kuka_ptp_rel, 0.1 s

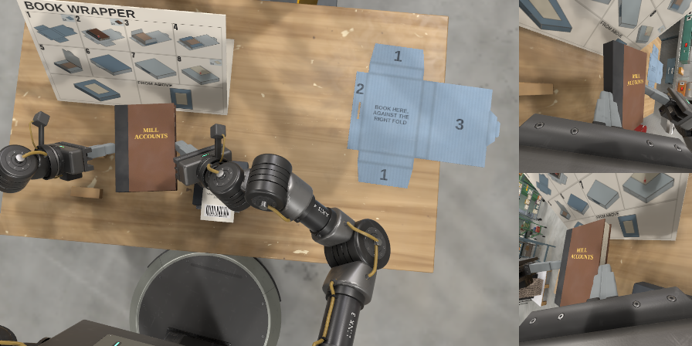R joints 56 11 -58 104 -67 -36 -55, 510 97 149, 30 67 -68, 54 -70 -47, 0. L joints 32 59 -28 130 -66 -15 -36, 468 249 148, 43 -57 -70, -1 -78 62, 0. Torso joints 805. Base. Camera 408 -108 1270, 8 2 -100, 25 -97 0

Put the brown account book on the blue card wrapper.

R: PTP_REL {A1 -0.01, A2 0.01, A3 0.02, A4 -0.10, A5 0.05, A6 0.06, A7 -0.11}
R: GRIP(0.1)
L: PTP_REL {A1 0.06, A2 -0.07, A3 -0.04, A4 -0.10, A5 -0.05, A6 0.00, A7 -0.03}
SET_base({forward -2.3, left 0.0, turn_left -0.61})
